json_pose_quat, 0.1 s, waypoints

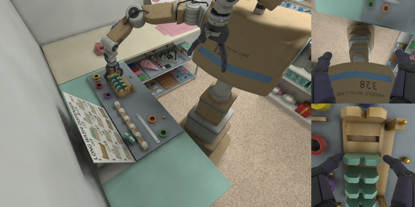R 341 -641 866, -4 -18 -98, -97 26 -1, 83, tips 0 -50 146, 0 50 147. L 279 -54 1279, 0 0 -100, 0 -100 0, 126, tips 0 75 146, 0 -74 147. Base. Camera 789 136 1675, -46 -40 -80, -66 75 0
{"right": {"position": [0.341, -0.641, 0.866], "rotation": [0.072, 0.605, -0.791, 0.060], "gripper": 0.083, "thumb": [0.000, -0.050, 0.146], "index": [0.000, 0.050, 0.147]}, "left": {"position": [0.279, -0.054, 1.279], "rotation": [0.001, -1.000, 0.000, 0.001], "gripper": 0.126, "thumb": [0.000, 0.075, 0.146], "index": [0.000, -0.074, 0.147]}, "base": [0.000, 0.000, 0.000]}

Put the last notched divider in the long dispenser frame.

{"right": {"position": [0.341, -0.641, 0.879], "rotation": [0.073, 0.611, -0.786, 0.059], "index": [0.000, 0.050, 0.146]}, "left": {"rotation": [0.001, -1.000, 0.000, 0.000]}}
